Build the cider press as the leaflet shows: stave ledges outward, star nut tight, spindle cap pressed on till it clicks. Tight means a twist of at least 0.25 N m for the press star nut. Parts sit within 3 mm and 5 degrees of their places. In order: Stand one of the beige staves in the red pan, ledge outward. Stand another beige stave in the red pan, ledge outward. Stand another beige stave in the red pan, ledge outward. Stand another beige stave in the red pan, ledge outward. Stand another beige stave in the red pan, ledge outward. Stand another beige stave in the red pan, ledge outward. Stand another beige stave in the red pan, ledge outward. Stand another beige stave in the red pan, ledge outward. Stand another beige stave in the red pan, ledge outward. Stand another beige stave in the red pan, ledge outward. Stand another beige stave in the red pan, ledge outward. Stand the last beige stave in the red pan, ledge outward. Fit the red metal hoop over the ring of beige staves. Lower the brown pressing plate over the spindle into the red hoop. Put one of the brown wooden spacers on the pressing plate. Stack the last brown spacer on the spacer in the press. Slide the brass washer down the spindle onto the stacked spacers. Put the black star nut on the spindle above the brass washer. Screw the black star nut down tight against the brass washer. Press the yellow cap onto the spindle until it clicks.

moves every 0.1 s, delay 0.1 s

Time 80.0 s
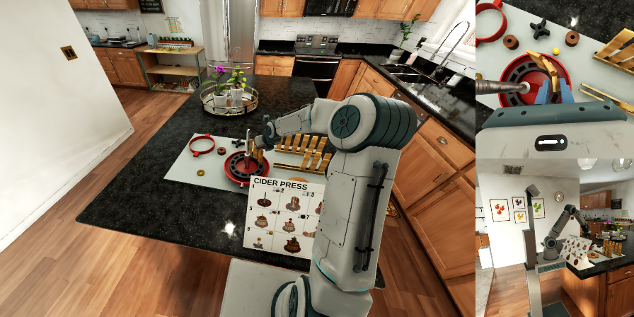C544 R533641411486585552596498529018e559543310 E511544

R500484500500500500516
R501472499
R503463497
R508453494
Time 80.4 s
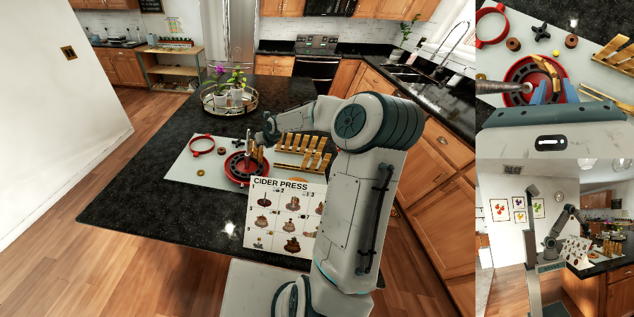C544 R533633411486585552596498529034e560540305 E511544

R516447490500499500500
R524449487500496500500
R531457487500494500500
R537470490499492500500
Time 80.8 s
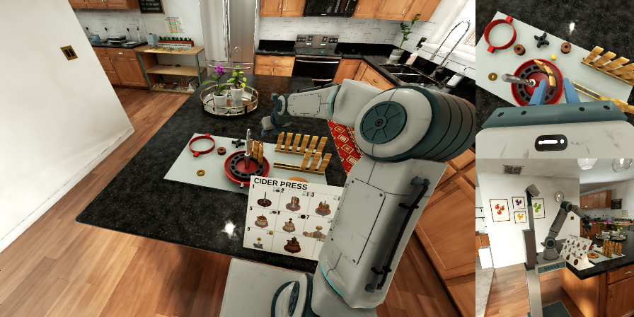C544 R541611406484584551594498533034e564534293 E511544

R541481494499489500500
R546494497500485500500
R550506501500481500500
R552517504500477500500
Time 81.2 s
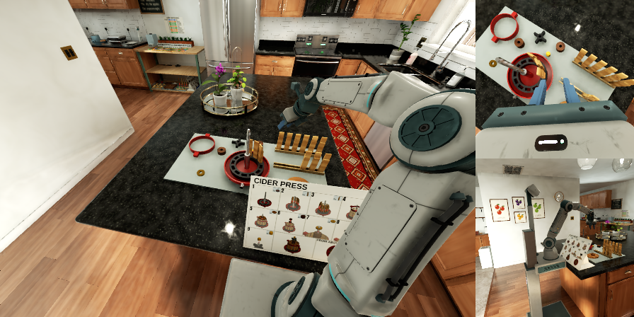C544 R559605404476585547587497550034e578538291 E511544

R552528507499473500500
R550536507499471500500
R547542506500469500500
R539546503500469500500
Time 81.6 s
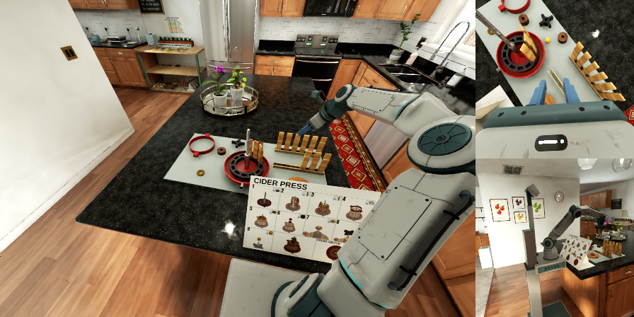C544 R581618406460586532560498580034e599557303 E511544

R533547500500471499500
R522542499500478499500
R512535499500487500500
R505522499500494499500
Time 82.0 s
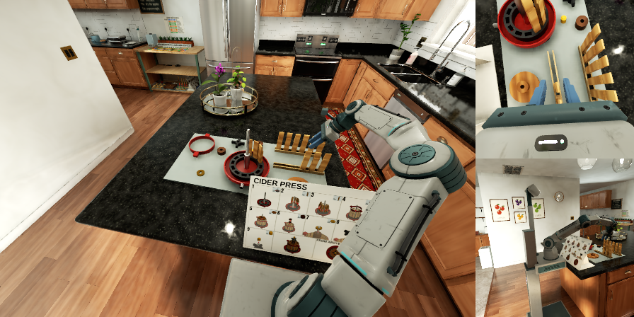C544 R594638406450586514525499597034e607575312 E511544

R502509499
hold
hold
R500501501
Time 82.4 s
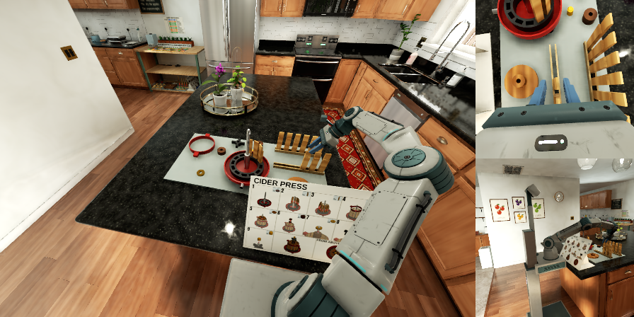C544 R594641406451586513523498597034e607576313 E511544

R498507502
R497513503499500501500
R498515503
R499514501
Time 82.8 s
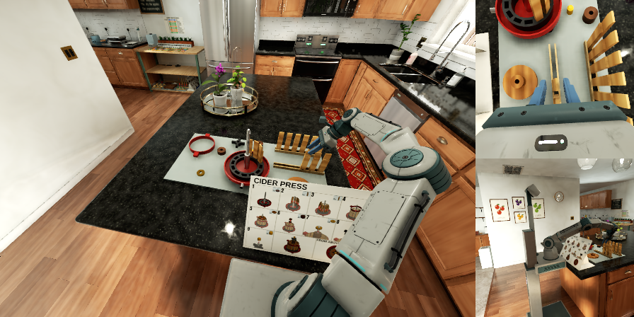C544 R594644407450586513523499597034e607579315 E511544

R500510500
R501507499
R501505500
R500503500
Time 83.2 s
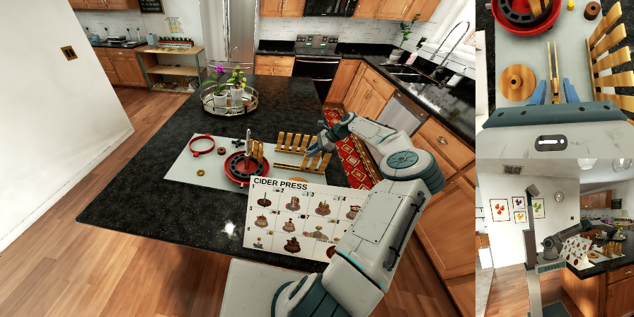C544 R594648407450586513523499597034e608580315 E511544

hold
R500500500500499500466
R500500500
hold
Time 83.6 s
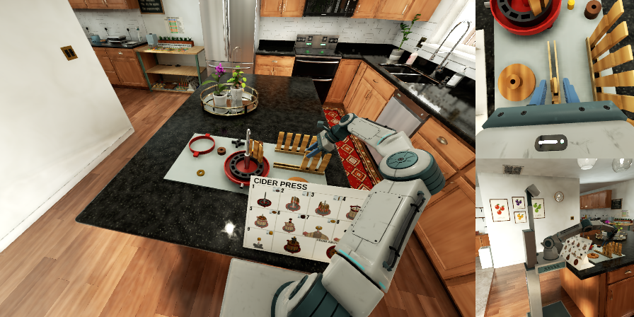C544 R594649407450586512522499597008e608581315 E511544

hold
hold
hold
R500490500
R499479500500501500500
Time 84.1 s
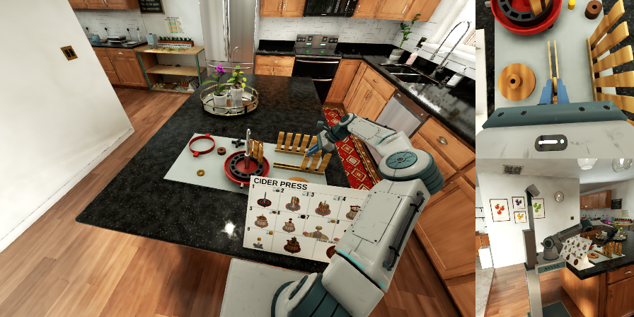C544 R593648407450586512522499597008e607580315 E511544

R497474502501503500500e498489495
R492474505501506500500e496487494
R482473511500515500500e490478493
R471471517500523500500
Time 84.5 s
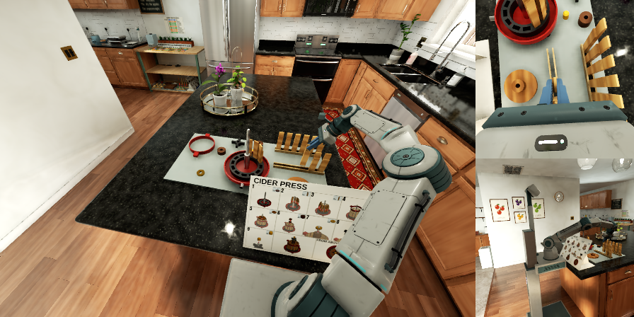C544 R589636410452586518534499594008e605573313 E511544

R462471521500529500500
R458474523500533500500
R456477524501534500500
R455480523501534500500
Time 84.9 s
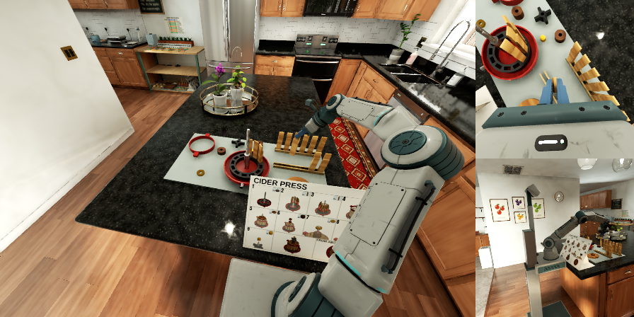C544 R572625419465585539572498569008e591558311 E511544

R455483521500535501500
R455486520500535500500
R455489518500535500500
R455491516500535500500
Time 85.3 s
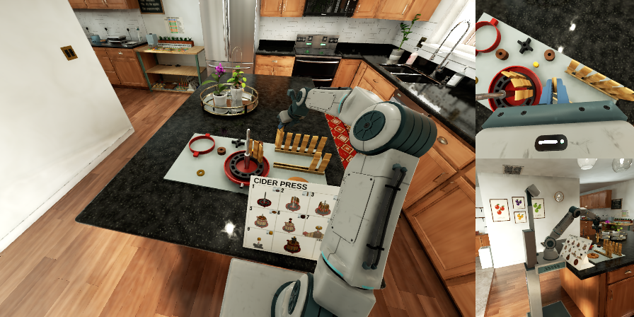C544 R553619428488585551597499524008e566548313 E511544

R455493515500535500500
R455496513500535500500
R455500510500535499500
R456503507500535499500
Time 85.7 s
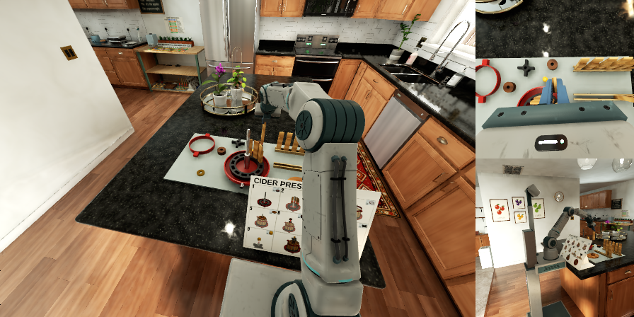C544 R534617434514585551596500473008e539550319 E511544

R458506504500535499500
R461509500500535500500
R466512493500535500500
R472515487500534500500
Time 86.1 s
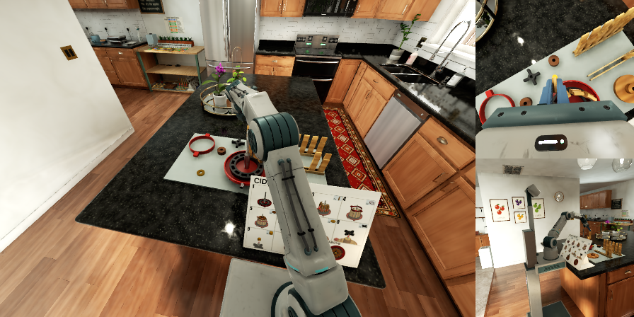C544 R515621433539585535566501425008e519565327 E511544

R481519479500532500500
R489523475500530500500
R496523477500522500500
R500522484499513500500
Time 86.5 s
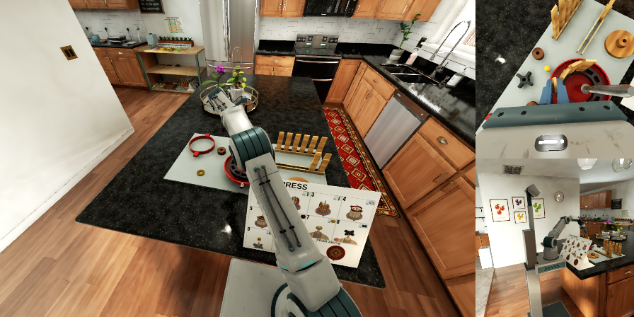C544 R511629424549585519535501406008e510574330 E511544

R501513491499506500500
R501505497
hold
hold
R501500501501500500500
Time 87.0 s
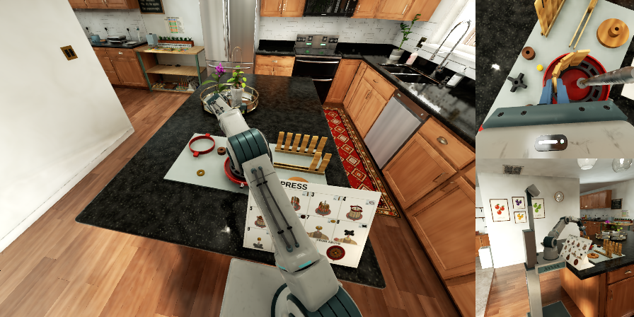C544 R511633422550585516530500405008e509575330 E511544

R501501501502500501500
R501502501
R501504500
R500506500
